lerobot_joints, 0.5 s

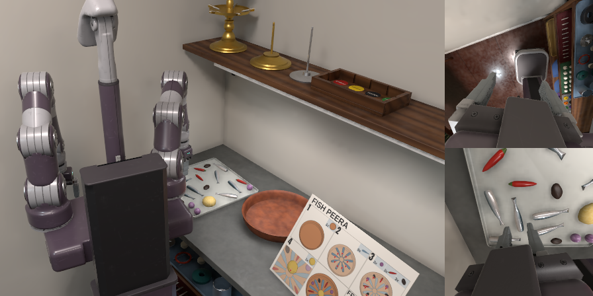R joints 29 35 21 99 0 25 41, 399 -377 70, -1 0 -100, -94 -34 1, 35. L joints -14 6 28 130 1 16 -2, 293 129 136, -1 0 -100, -26 -97 0, 94. Torso joints 736. Base. Camera -1173 246 1118, 78 -40 -48, -45 -89 3
{"right_j1.pos": 29.0, "right_j2.pos": 35.4, "right_j3.pos": 21.4, "right_j4.pos": 98.8, "right_j5.pos": -0.4, "right_j6.pos": 24.6, "right_j7.pos": 41.5, "right_grip.pos": 37, "left_j1.pos": -14.3, "left_j2.pos": 5.7, "left_j3.pos": 27.8, "left_j4.pos": 130.5, "left_j5.pos": 0.6, "left_j6.pos": 16.3, "left_j7.pos": -1.5, "left_grip.pos": 100, "t1.pos": 736.1, "forward.pos": 0.0, "left.pos": 0.0, "turn_left.pos": 0.0}

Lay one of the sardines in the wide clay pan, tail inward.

{"right_j1.pos": 29.1, "right_j2.pos": 37.0, "right_j3.pos": 22.0, "right_j4.pos": 98.1, "right_j5.pos": 0.3, "right_j6.pos": 23.1, "right_j7.pos": 40.9, "right_grip.pos": 37, "left_j1.pos": -14.3, "left_j2.pos": 5.8, "left_j3.pos": 27.8, "left_j4.pos": 130.5, "left_j5.pos": 0.6, "left_j6.pos": 16.3, "left_j7.pos": -1.5, "left_grip.pos": 100, "t1.pos": 736.1, "forward.pos": 0.0, "left.pos": -0.1, "turn_left.pos": 0.0}
